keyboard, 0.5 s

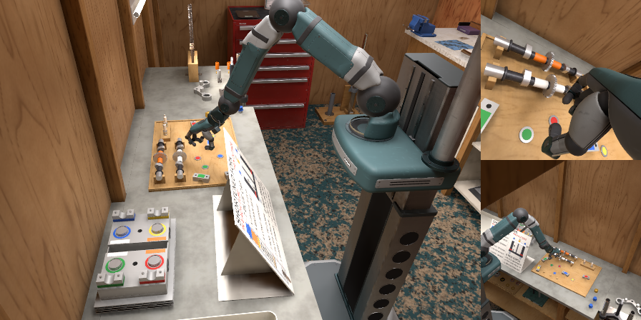R -136 756 1133, 0 100 0, -91 0 41, 23, tips 16 21 106, 17 74 108, 6 44 74. Base. Camera 846, 1 58 81, 100 -2 0

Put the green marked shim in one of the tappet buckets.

> d14 f32
